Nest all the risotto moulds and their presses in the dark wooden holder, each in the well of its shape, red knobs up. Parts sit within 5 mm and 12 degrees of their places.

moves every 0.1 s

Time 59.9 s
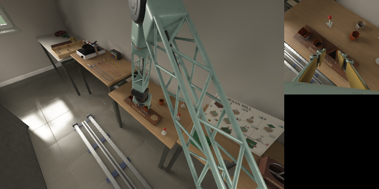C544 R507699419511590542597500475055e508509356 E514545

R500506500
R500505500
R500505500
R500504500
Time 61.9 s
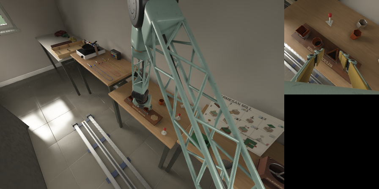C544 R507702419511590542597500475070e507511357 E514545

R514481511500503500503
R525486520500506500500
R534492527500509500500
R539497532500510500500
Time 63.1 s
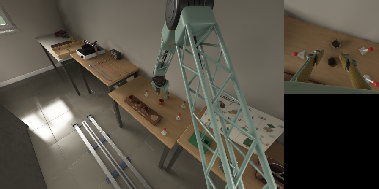C544 R552698455524591533581500441073e539518369 E514545

R533509527501508499500
R526510522502506499500
R518511516502504499500
R509508508
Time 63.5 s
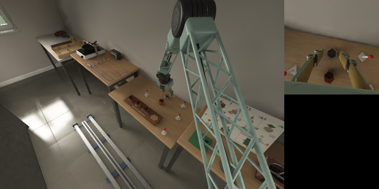C544 R564703464527591530575500433073e545526374 E514545

R503505503501501499500
hold
hold
R499500500
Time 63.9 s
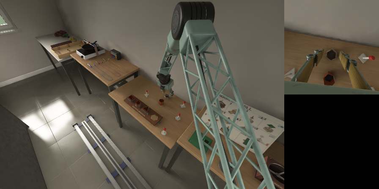C544 R565704465528591531574500433073e545528375 E514545

hold
R500501500
R500505500
R500511500
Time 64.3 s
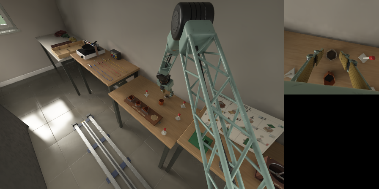C544 R565705465528591531574500433073e545529376 E514545

R500515500
R500516500
R500512500501499500500
R500506500
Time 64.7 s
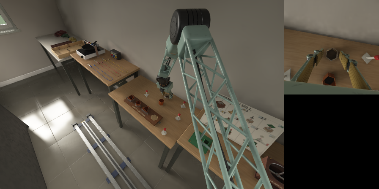C544 R565711465528591531574500433073e545533378 E514545

hold
hold
hold
R500500500500500500471
R500500500
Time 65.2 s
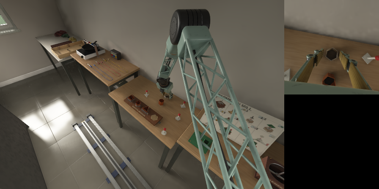C544 R565712465528591532574500433073e545534378 E514545

hold
hold
hold
hold
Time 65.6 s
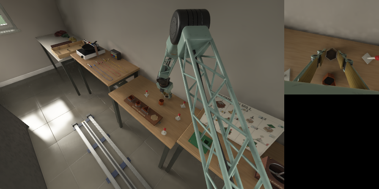C544 R565711465528591532574500433051e545533378 E514545

hold
hold
R500492500
R499483498
R495472491499499500500
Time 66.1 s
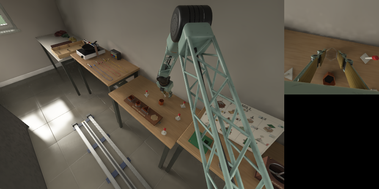C544 R564706464528590532575501434051e545530376 E514545

R490467483499497500500
R484470471499494500500
R479478461499492500500
R477488458499492500500
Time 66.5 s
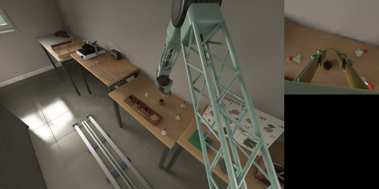C544 R556694451525590536581501442051e542515368 E514545

R477495458498492500500
R479501459498492500500
R480504460498493500500
R479505460498493500500
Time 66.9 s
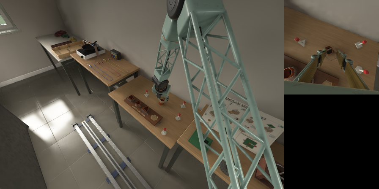C544 R547694434520590538588501452051e536507362 E514545

R480507461498493500500
R479507460499492500500
R477508457499491500500
R475509455499491501500
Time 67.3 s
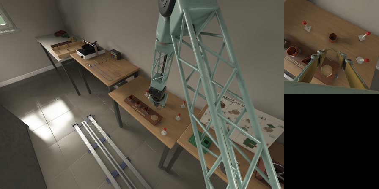C544 R536697416516590541593500464051e529505359 E514545

R475512455498491501500
R478515461498492500500
R484517472498494500500
R490517483498496501500
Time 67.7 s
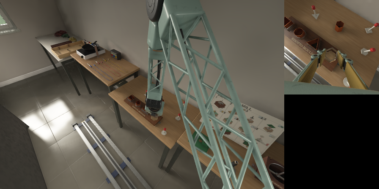C544 R528703401512590542596500474051e520508360 E514545

R496513493
R499507498
hold
hold
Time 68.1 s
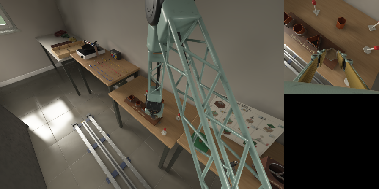C544 R527706400510591541597500474051e520511361 E514545

R500500501
hold
R500501500
R500502500
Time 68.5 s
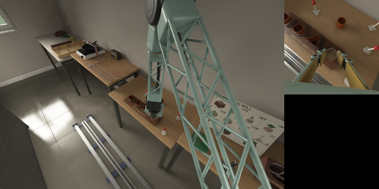C544 R527706400510591541597501474051e520511362 E514545

R500503500
R500504500
R500504500
R500505500
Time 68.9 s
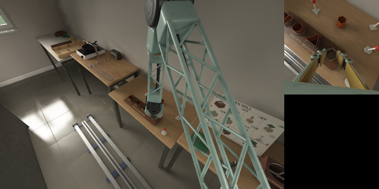C544 R527708400510591541597500474051e519513363 E514545

R500505500
R500504500
R500503500
R500502500
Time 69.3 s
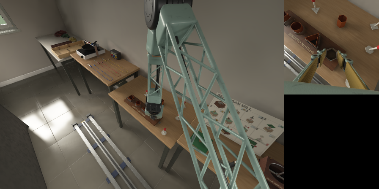C544 R527710400510591541597500474051e519515364 E514545

hold
hold
R500501500500500500500
R500501500500500500515
hold
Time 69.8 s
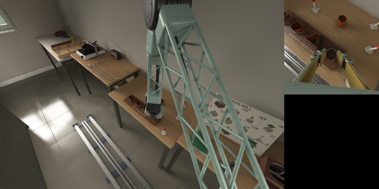C544 R527710400511591541597500474053e519515364 E514545

hold
hold
R500499500
R500494500
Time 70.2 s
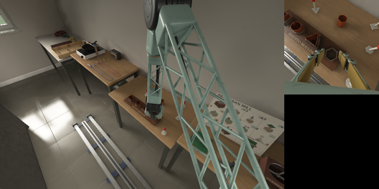C544 R527710400510591541597500474066e519515364 E514545

R500487500
R506480503500502500500
R515476507500504500483
R527478514500507500500
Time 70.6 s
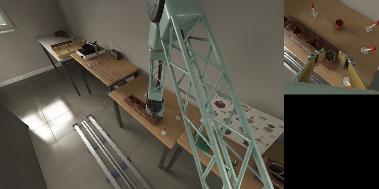C544 R530702401512590541596500472066e522508360 E514545

R538482520500511499500
R546487523500513499500
R548490523500513499500
R548492523500514499500
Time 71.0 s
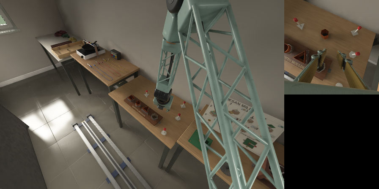C544 R549696411519591538589500455049e536503359 E514545

R548493524501514499500
R548493524501514499500
R549494524501514498500
R548495523501513498500
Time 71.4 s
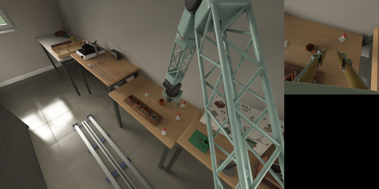C544 R571693421526591533578500437049e550503360 E514545

R548496523501513498500
R547498523501513498500
R544501523501513498500
R538504519501511498500
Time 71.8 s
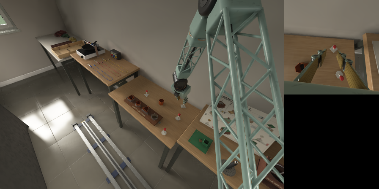C544 R591692431532591527564500423049e561506363 E514545

R529507514501508498500
R517507508501505498500
R507506504
R501503502
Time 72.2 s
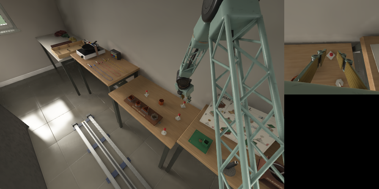C544 R600695435535590524557500418049e566511365 E514545

hold
R500500500
hold
hold
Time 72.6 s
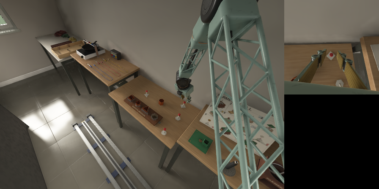C544 R600695435536590525558500418049e565511366 E514545

hold
R500505500
R500511499
R500516500
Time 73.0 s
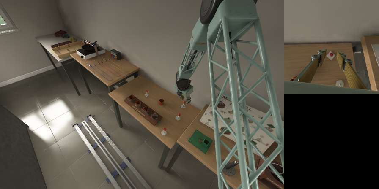C544 R600697435536590525558500418049e566513367 E514545

R500516500
R500511500
R500505500
hold
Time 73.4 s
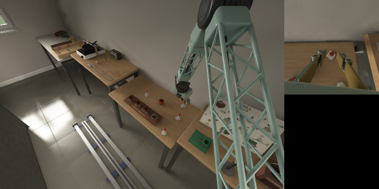C544 R600702435536590525558500418049e566517369 E514545

hold
hold
R500500500500500500462
hold
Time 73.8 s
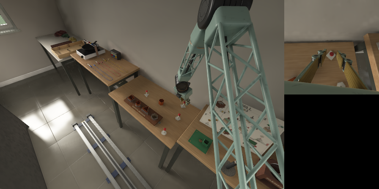C544 R600702435536590525558500418042e566517369 E514545

hold
hold
hold
hold
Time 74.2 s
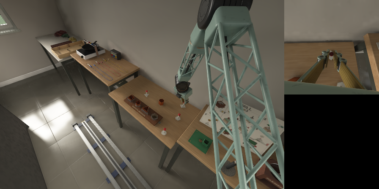C544 R600702435536590525558500418017e566517369 E514545

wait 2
R500493500
R497485500500499500500
R484478501500497500500
R471476504500495500500
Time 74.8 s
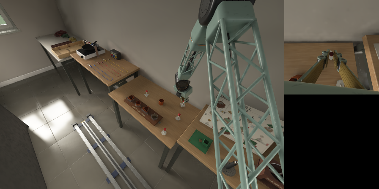C544 R597697436535590526560500420017e564512366 E514545

R459478506499494500500
R453483508499493500500
R449488508500491500500
R448490508500490500500
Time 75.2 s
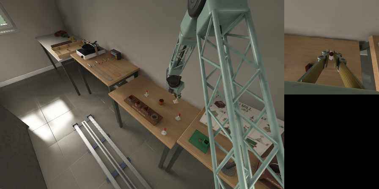C544 R577688439533590530568499427017e551506363 E514545

R448492508500491501500
R448493508500491502500
R448494508500490501500
R448495508500490501500
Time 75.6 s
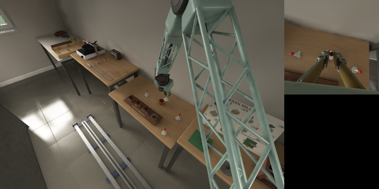C544 R554685442529590534578499437017e537504360 E514545

R448496508500491501500
R448497507500491501500
R447497508500490501500
R448497508500490501500
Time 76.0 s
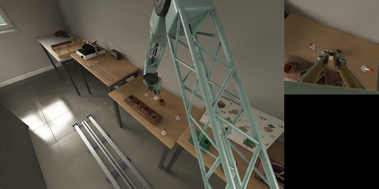C544 R531684445524590537586498448017e524505358 E514545

R448497508500491502500
R448497509501491502500
R447498508501490501500
R447498508501490501500
